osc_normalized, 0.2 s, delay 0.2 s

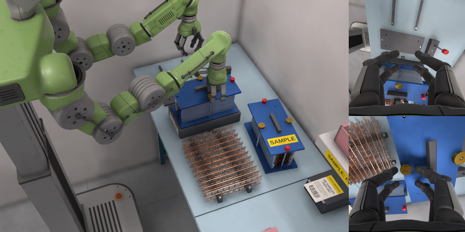R 612 -37 202, 0 0 -100, 20 98 0, 36, tips 18 -26 147, 18 26 147, -18 26 147, -18 -26 146. L 600 219 236, 0 -1 -100, 99 16 0, 32, tips 19 24 147, 18 -24 146, -18 -24 146, -18 23 147. Base. Camera 147 -971 1278, 20 62 -76, 94 -33 -3

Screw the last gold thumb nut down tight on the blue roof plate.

[-0.005, 0.000, 0.001, -0.005, 0.006, 0.000, 0.42, 0.000, 0.000, 0.000, 0.000, 0.000, 0.000, 0.000, 0.000, 0.000, 0.000, 0.000, 0.000, 0.000, 0.000, 0.000, 0.000, 0.000, 0.000, 0.49, 0.000, 0.000, 0.000, 0.000, 0.000, 0.000, 0.000, 0.000, 0.000, 0.000, 0.000, 0.000, 0.000, 0.000, 0.000]
